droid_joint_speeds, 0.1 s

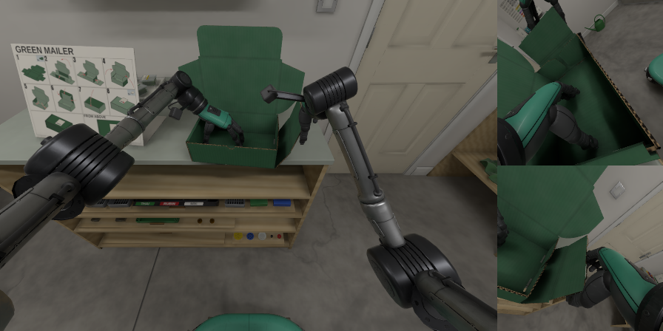R joints 42 12 -24 111 -4 -100 32, 571 -151 982, 17 -8 -98, 96 -22 19, 64, tips 17 8 124, 20 87 125, 4 86 125, -13 87 121, -28 89 109. L joints 80 9 -50 26 88 -84 -85, 636 92 875, 1 -3 -100, 6 100 -3, 96, tips 17 11 123, 21 -106 124, 4 -106 125, -13 -107 122, -28 -104 102. Torso joints 240. Base. Head 0 39. Camera 138 0 1292, 69 1 -73, 1 -100 0

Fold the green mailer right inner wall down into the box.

[-0.01, 0.13, 0.21, -0.04, 0.79, 0.28, -0.75, 0.33, -0.019, -0.015, 0.004, 0.000, 0.000, 0.000, 0.000, 0.000, 0.000, 0.000, 0.000, 0.000, 0.000, 0.000, 0.000, 0.03, -0.04, 0.00, -0.10, 0.00, 0.00, -0.05, 0.10, 0.000, 0.000, 0.000, 0.000, 0.000, 0.000, 0.000, 0.000, 0.000, 0.000, 0.000, 0.000, 0.000, 0.000, 0.000, 0.000, 0.000, 0.000, 0.00, 0.00, 0.00]
